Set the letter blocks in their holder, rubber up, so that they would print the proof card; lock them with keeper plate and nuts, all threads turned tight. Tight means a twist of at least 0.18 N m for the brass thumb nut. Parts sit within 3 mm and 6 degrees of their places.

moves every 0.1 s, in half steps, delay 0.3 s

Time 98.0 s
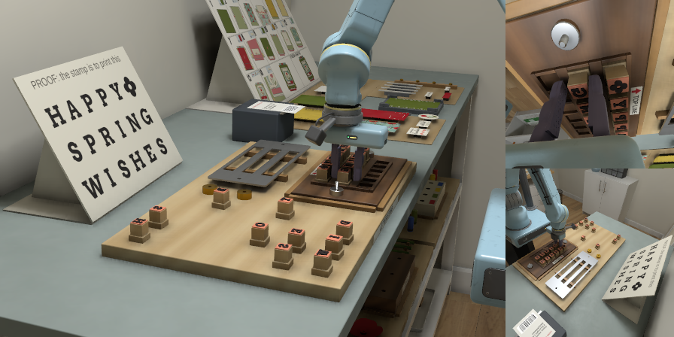C518 R540607560500600500407500536027e578484554

R494474487
R491470469500500500505
R488478441
R483492415
R481498403
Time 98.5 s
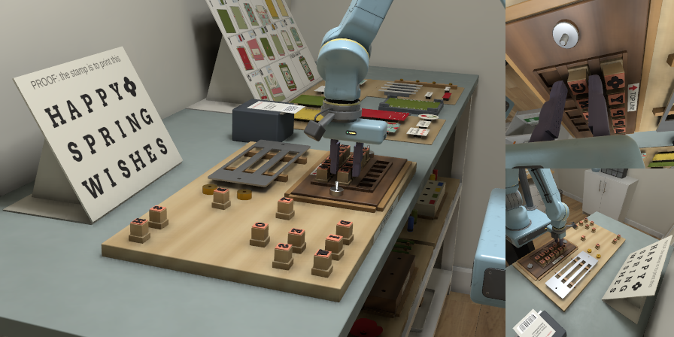C518 R538603558500600500407500536027e581481551

R480500401
R478500402
R478500402
R479500404
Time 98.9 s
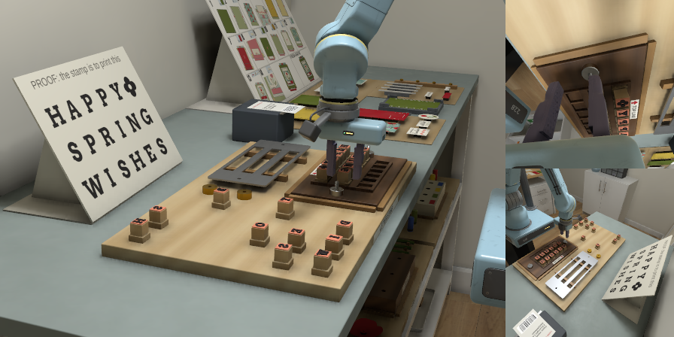C518 R535601540500600500407500536032e578481539

R481500403e485512457
R480500401
R479500404
R479500404
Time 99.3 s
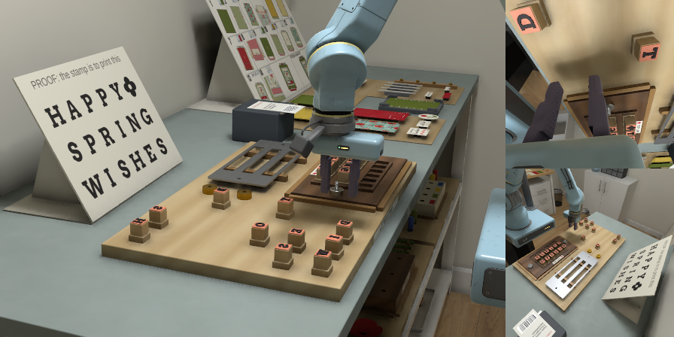C518 R530601518500600500407500536032e575483528

R479502404
R481502409
R484504417
R486510437
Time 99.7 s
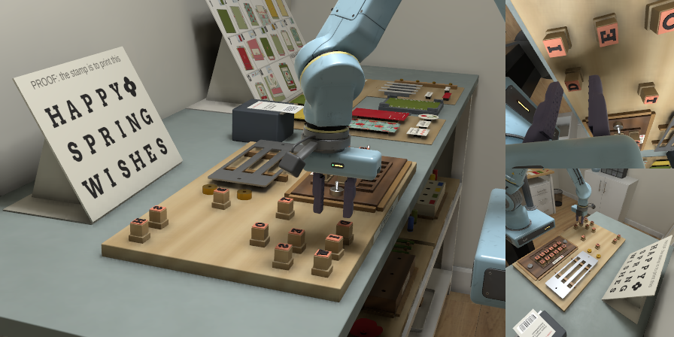C518 R526601496500600500407500536032e572486516

R492516458
R495512480
hold
hold
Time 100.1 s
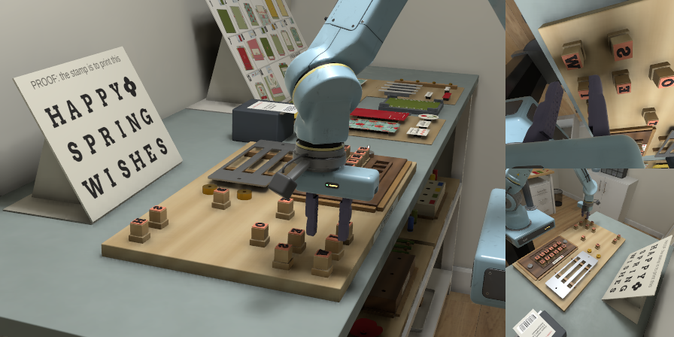C518 R523603480500600500407500536032e569491508

R500500500
hold
R500510500
R502528499
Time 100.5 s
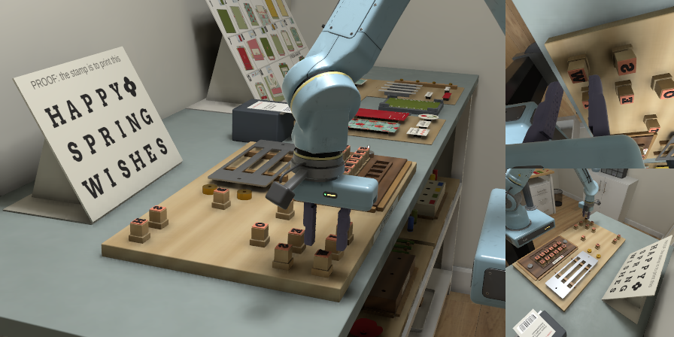C518 R523604479500600500407500536032e568491507

R504534499498500501496
R504526499
R504514499
hold
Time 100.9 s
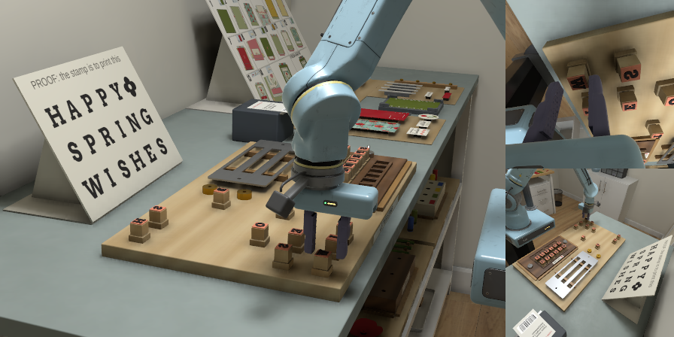C518 R523608478500600499407500536031e566493506

hold
R500498500500500500488
hold
R500500500
